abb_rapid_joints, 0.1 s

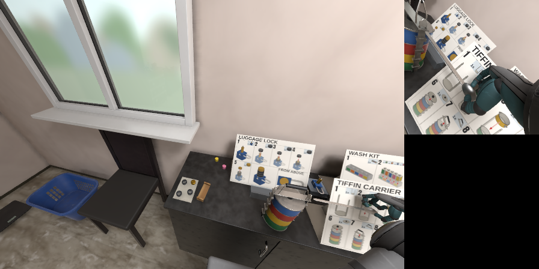R joints 53 44 -14 60 52 82 -89, 408 -378 211, 2 15 -99, 95 31 6, 10, tips 13 21 91, 14 55 92, 5 33 55. Torso joints 569. Base. Head 13 35. Camera 25 177 734, 80 18 -57, 22 -97 0
MoveAbsJ [53.3,44.3,-13.8,60.5,51.5,81.7,-89.5], vmax, fine, tool0;
g_MoveTo 10.0;
Set_thumb [13.2,21.4,91.3];
Set_index [14.4,54.9,92.3];
Set_middle [5.0,33.1,55.0];
Set_torso [569.1];
Set_base [0.0,0.0,0.0];
Set_head [13.0,35.0];

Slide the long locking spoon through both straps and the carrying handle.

MoveAbsJ [52.7,42.8,-13.8,63.0,51.4,80.7,-89.9], vmax, fine, tool0;
g_MoveTo 0.0;
Set_thumb [14.4,30.4,87.1];
Set_index [16.2,45.0,87.4];
Set_middle [5.0,33.0,54.9];
Set_base [-0.2,0.2,0.0];
Set_head [12.9,35.1];
